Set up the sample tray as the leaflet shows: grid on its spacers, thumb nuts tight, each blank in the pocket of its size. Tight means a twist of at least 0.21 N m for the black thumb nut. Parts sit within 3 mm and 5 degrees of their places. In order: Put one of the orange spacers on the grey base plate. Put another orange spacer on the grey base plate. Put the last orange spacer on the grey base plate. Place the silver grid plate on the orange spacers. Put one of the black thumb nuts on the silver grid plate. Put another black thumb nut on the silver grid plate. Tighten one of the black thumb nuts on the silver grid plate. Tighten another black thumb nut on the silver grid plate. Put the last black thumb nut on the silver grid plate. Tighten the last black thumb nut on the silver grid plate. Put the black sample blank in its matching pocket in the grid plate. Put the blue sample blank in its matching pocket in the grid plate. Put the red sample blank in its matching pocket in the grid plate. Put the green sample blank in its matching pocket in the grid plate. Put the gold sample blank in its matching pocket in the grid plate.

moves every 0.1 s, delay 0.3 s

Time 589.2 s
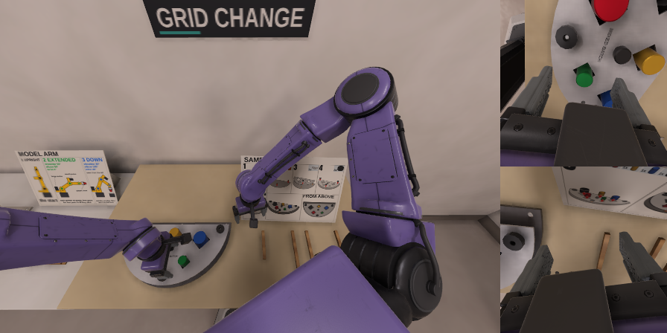C548 R500661322500600500596500529094e556543327 L430657282500600501491499600092e408529247

L439484475e473497445
L442485476e478498449
L450487479
L460490483
L473494488
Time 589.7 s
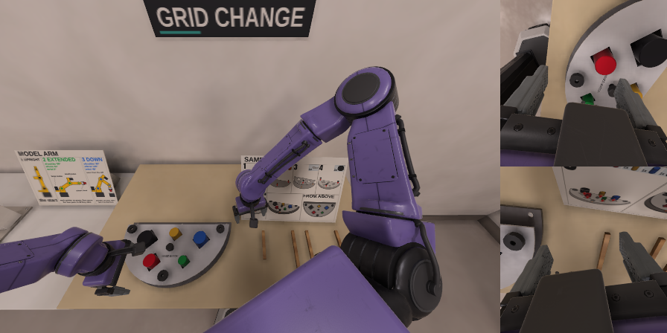C548 R500661322500600500596500529094e556543327 L406649273501600500491500600094e395526225

hold
L494498497
hold
hold
hold
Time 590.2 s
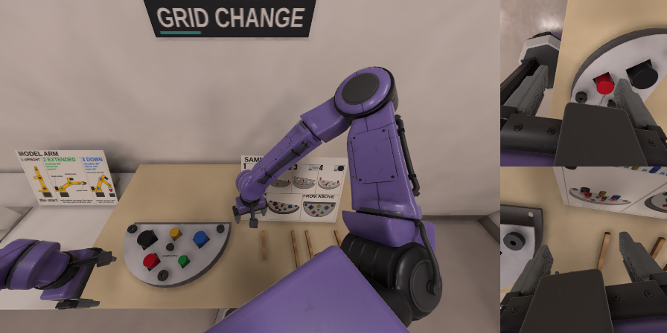C548 R500661322500600500596500529094e556543328 L395647268500600500491500600094e392526215

hold
hold
hold
hold
hold
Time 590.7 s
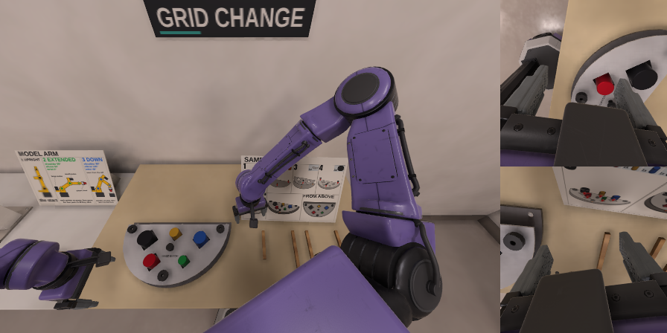C548 R500661322500600500596500529094e556543327 L395646268500600500491500600094e392526215

hold
hold
hold
hold
hold
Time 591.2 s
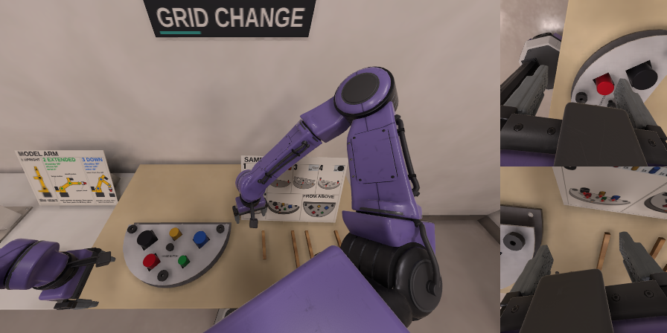C548 R500661322500600500596500529094e556543327 L395646268500600500491500600094e392526215

done
